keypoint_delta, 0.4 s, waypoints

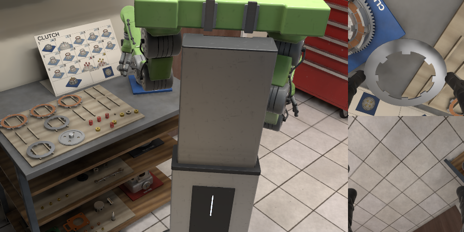R 483 890 1405, 0 100 0, -100 0 6, 126, tips 18 -74 147, 18 74 147, -18 74 147, -18 -74 147. L -176 825 1650, 0 100 -1, -38 -1 -92, 126, tips 18 98 131, 18 -104 128, -18 -59 146, -18 59 146. Base. Camera 976, 2 55 83, 100 -3 0

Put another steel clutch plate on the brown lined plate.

R500500500500500500500500500 L567504570485502510515499495t500500500i500499498m500511501r500488501 B500500500
